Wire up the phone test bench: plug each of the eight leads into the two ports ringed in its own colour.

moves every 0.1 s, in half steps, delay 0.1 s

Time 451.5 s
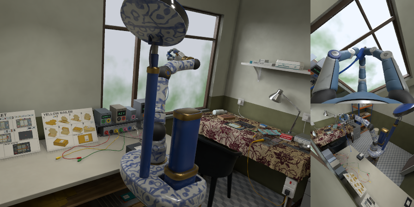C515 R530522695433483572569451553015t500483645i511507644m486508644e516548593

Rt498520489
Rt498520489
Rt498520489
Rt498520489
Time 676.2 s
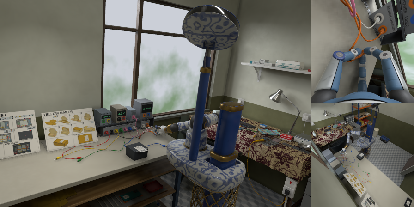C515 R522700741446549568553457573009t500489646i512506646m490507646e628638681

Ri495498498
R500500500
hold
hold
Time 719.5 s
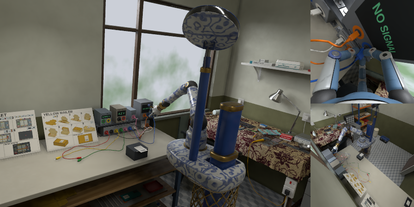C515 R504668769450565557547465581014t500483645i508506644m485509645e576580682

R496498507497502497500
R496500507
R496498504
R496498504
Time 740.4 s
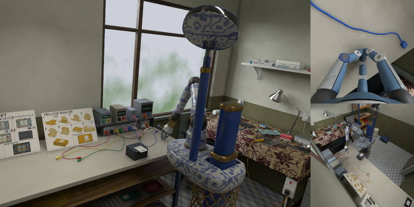C515 R535700715468590530526478594000t500496648i506504649m496505648e582570675

R528500466499488501500t500500499i498499498m501498499
R524500470500490500500t500499499m500499499
R514500480500492500500i498499498
Rt500503498i495498497m504497497
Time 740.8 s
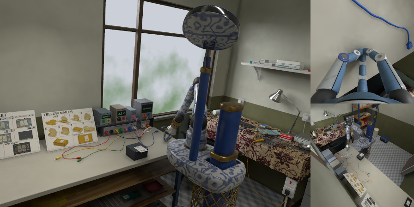C515 R541701707465590527516478596000t500493648i507504649m494505649e590570675

Rt500504498i494497497m505497497
R500500500i494497496m506496496
hold
Rt500504497i493497496
Rt500505497i493496496m506496496
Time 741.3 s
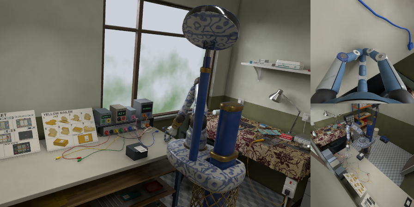C515 R542701706465590526515478596000t500493647i507504648m494505648e591570675

R500496503499502499500t500503498i494497497m505497497
R500488508497506497500t500496499i501501498m498501498
R497480517497512494500t500485500i511507499m488507499
R496470524494520492500t500482500i515509499m484509500
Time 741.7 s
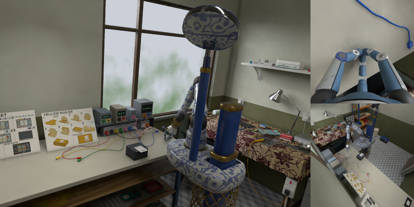C515 R542699707467591526517479596002t500491646i508505647m493505647e590568674

R493462533490528490500
R492464537490532490500
R489470540492534492500m497501500
R487480538493534493500i501500500
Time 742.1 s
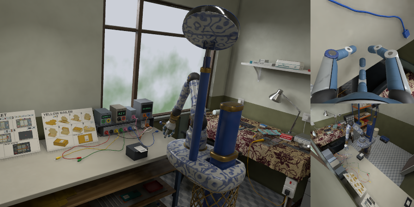C515 R541692714478594525536484592035t500475647i521513647m478513647e577562667

R487488538494536494500t500501500m500499499
R487492538496536496500
R487492538496534496500
R487490538496536496500
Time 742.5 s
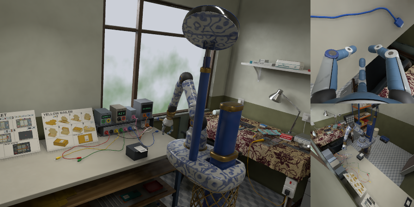C515 R538689722487596525558487580034t500475647i522513647m478512646e562562663

R487490538496536496500
R487492538494536497500
R489492540494534497500
R489492540494534497500
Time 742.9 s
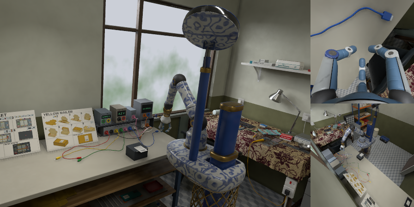C515 R536687730495597523577489562034t500476647i522513647m478512646e550566662

R487490538494536497500
R487490538494536500500
R487492538494534500500
R489492537494534500500
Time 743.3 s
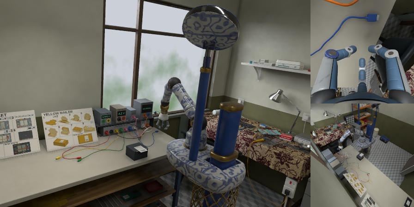C515 R533685738501598519590491543034t500476647i522513647m478512646e542573663

R486494540493536501500
R483500542494536503500
R480508542496534501500
R475514542496532501500
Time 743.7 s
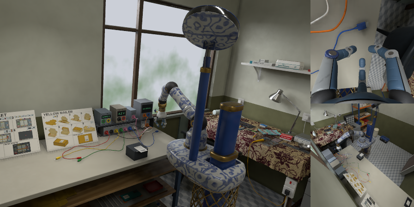C515 R530684746504599513598493519034t500476647i522513647m478512646e538582668

R472518540497530503500
R472520540497528503500
R475518534497524503500
R482514524499518501500
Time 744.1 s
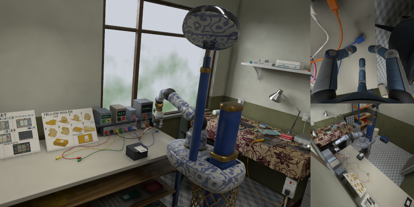C515 R524688755506600507600495493034t500476647i522513647m478512646e536596675

R489508517500512503500
hold
hold
R499498499500500500500
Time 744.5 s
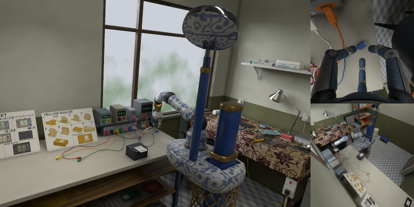C515 R522690758505600506599496486034t500476647i522513647m478512646e538604679

hold
hold
R501512499500498500500
R501522499500494500500
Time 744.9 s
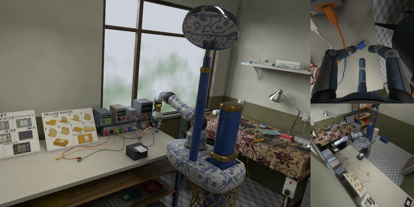C515 R522690758505600506599496486034t500476647i522513647m478512646e537604679

R501530499501492499500
R500532497503494500500
R499528496501494501500
R500522497500494500500
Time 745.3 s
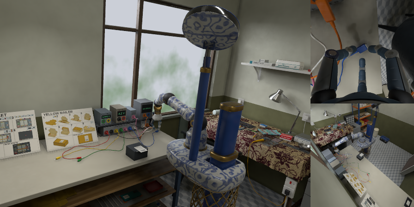C515 R522697758505600507599496491034t500476647i522513647m478512646e537606679

R501518499
R500514500
R500512500
R500510500
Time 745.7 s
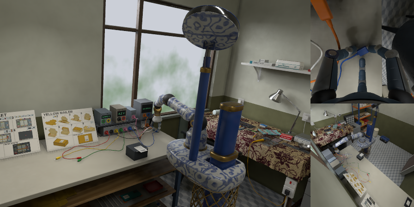C515 R522700757505600507600495493034t500476647i522513647m478512646e537608679

R500506500
Ri499499500
Rt500499500
hold
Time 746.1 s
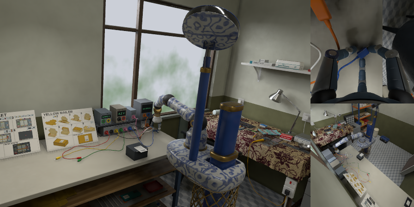C515 R522701758505600508600496493034t500476646i522513647m478512646e537609680

hold
R500502500t500500501i498499500
R500504500t500504501i495497500m504498501
hold
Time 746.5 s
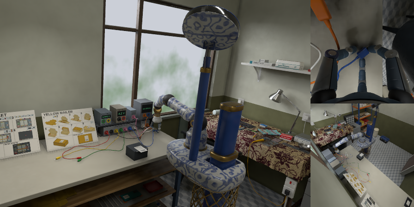C515 R522701758505600508600496493033t500476646i521512647m478512646e537609680

Rt500503500m504498500
Rt500505498i495497498m504497498
Rt500505498i494497498m505497498
R503502500
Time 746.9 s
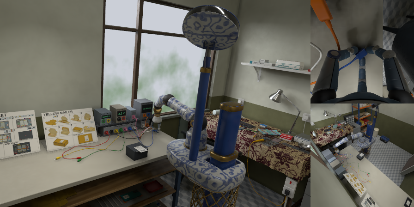C515 R522702758505600508600496493024t500480646i517510646m483510646e537609680

R503496500t500505499i494496498m505497498
R501492499i494497497
R501486499t500503499i496498498m503498499
R501480496500496500500
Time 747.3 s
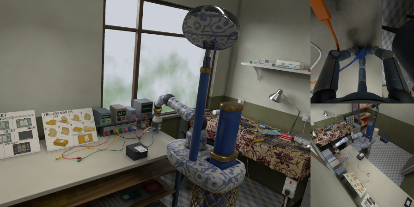C515 R522701758505600507600496493021t500481646i516509646m484509646e537608680

R503480494500488500500t500502499i498498499m502499499
R506486489500480500500i498499499m501499499
R507494484500472500500t500502500i499499500
R507498482499468501500t500501500m501500500
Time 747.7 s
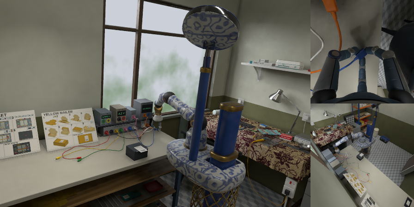C515 R523697756504600508600496504022t500481646i516509646m483510646e537603678

R508498480499466501500m501500500
R510498479500464500500
R510498479500464500500
R510500479499464499500i499499499
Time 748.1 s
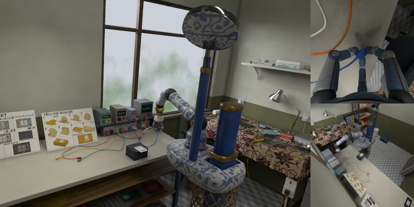C515 R525697751502600509595496530023t500481647i516510647m483511646e538597676

R511500480499464499500m500499500
R508498480499464501500
R511498480499464501500i499500500
R511498480500464500500
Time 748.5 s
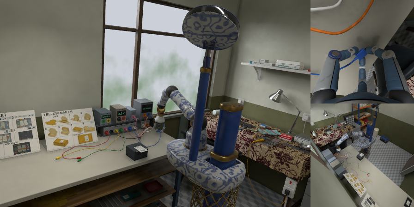C515 R527697747499600509584496554023t500481647i516509646m482510647e540591675

R508500480500464500500
R508498480499464501500
R508498480499466501500
R508500480500466500500
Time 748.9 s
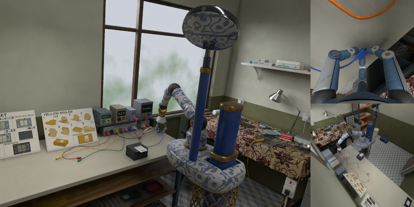C515 R528697743497600508566496575023t500481647i516510647m482510647e544586675

R510500482500468500500i500499500
R508502486499474501500
R506508489497480500500
R503516494499490499500
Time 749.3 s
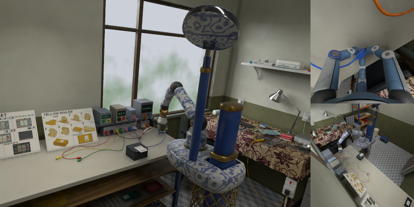C515 R530697739495600507548496587023t500481647i516510647m482510647e548582675

R500522497500496500500
R501518499506498503500
R503512497508500506500
R503504497516500510500
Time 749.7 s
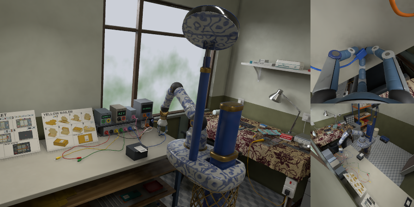C515 R530701739494599509545494589023t500481647i516510647m482510647e548584676

R501502496521500516500m501500500
R501502496528500520500
R503502494531502520500i499499499
R504504493533500521500
